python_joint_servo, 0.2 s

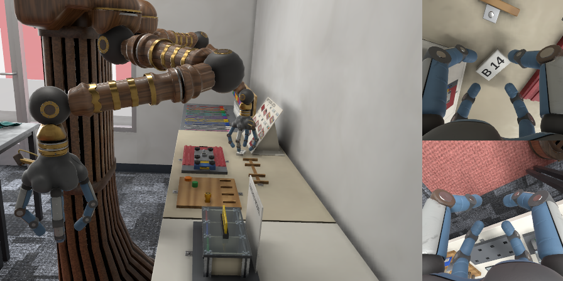R joints 37 87 103 122 100 81 0, 48 -720 199, 0 0 -100, 94 34 0, 60, tips 0 -40 179, 40 0 179, 0 40 179, -40 0 179. L joints 57 94 -130 99 -92 50 -74, 617 430 46, -1 0 -100, -42 -91 0, 82, tips 0 51 179, 50 0 179, 0 -50 178, -51 0 179. Torso joints 464. Base. Camera 349 -1459 644, 5 96 -29, 100 -3 5
right.servo_j([0.650, 1.511, 1.799, 2.123, 1.745, 1.414, -0.003])
right.gripper.move(0.060)
right.move_thumb(0.000, -0.040, 0.179)
right.move_index(0.040, 0.000, 0.179)
right.move_middle(0.000, 0.040, 0.179)
right.move_ring(-0.040, 0.000, 0.179)
left.servo_j([1.003, 1.644, -2.269, 1.720, -1.599, 0.872, -1.300])
left.gripper.move(0.082)
left.move_thumb(0.000, 0.051, 0.179)
left.move_index(0.050, 0.000, 0.179)
left.move_middle(0.000, -0.050, 0.178)
left.move_ring(-0.051, 0.000, 0.179)
torso.move(0.464)
base.move(0.000, 0.000, 0.000)

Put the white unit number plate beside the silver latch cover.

right.servo_j([0.649, 1.513, 1.796, 2.124, 1.742, 1.415, -0.003])
right.move_thumb(0.000, -0.039, 0.179)
left.servo_j([1.006, 1.632, -2.272, 1.720, -1.625, 0.867, -1.253])
left.move_index(0.051, 0.000, 0.179)
left.move_middle(0.000, -0.051, 0.178)
torso.move(0.462)
